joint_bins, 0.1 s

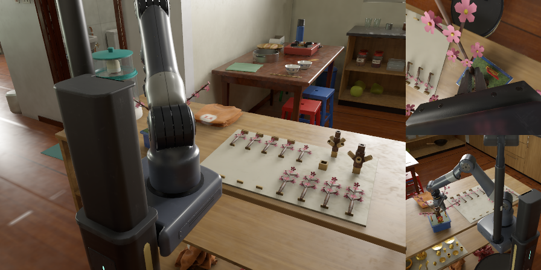R joints -45 46 75 -6 74 7, 402 308 958, -10 -25 -96, -65 75 -12, 11. Torso joints 543. Base. Camera -543 -474 1449, 76 48 -44, 52 -85 -3

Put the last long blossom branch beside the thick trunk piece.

128 131 125 128 128 128 0 128 128 128 128
